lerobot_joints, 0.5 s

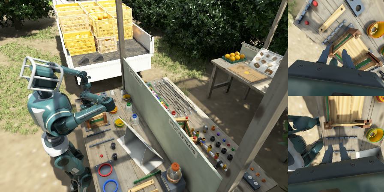R joints 99 11 -102 119 -87 77 17, 287 16 214, 0 0 -100, 100 0 0, 22. L joints 113 71 -121 118 -88 78 -114, 387 327 215, 0 0 -100, 37 -93 0, 40. Torso joints 491. Base. Camera 2 -1191 1297, 46 65 -61, 82 -58 0
{"right_j1.pos": 99.3, "right_j2.pos": 10.6, "right_j3.pos": -102.3, "right_j4.pos": 119.3, "right_j5.pos": -86.8, "right_j6.pos": 76.5, "right_j7.pos": 17.4, "right_grip.pos": 20, "left_j1.pos": 113.0, "left_j2.pos": 71.3, "left_j3.pos": -121.2, "left_j4.pos": 117.6, "left_j5.pos": -88.2, "left_j6.pos": 78.4, "left_j7.pos": -114.1, "left_grip.pos": 36, "t1.pos": 491.4, "forward.pos": 0.0, "left.pos": 0.0, "turn_left.pos": 0.0}

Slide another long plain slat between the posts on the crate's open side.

{"right_j1.pos": 99.3, "right_j2.pos": 10.5, "right_j3.pos": -102.3, "right_j4.pos": 119.1, "right_j5.pos": -86.8, "right_j6.pos": 76.5, "right_j7.pos": 17.3, "right_grip.pos": 20, "left_j1.pos": 113.0, "left_j2.pos": 71.4, "left_j3.pos": -121.2, "left_j4.pos": 117.5, "left_j5.pos": -88.2, "left_j6.pos": 78.3, "left_j7.pos": -114.2, "left_grip.pos": 36, "t1.pos": 491.4, "forward.pos": 2.0, "left.pos": -19.9, "turn_left.pos": 1.0}
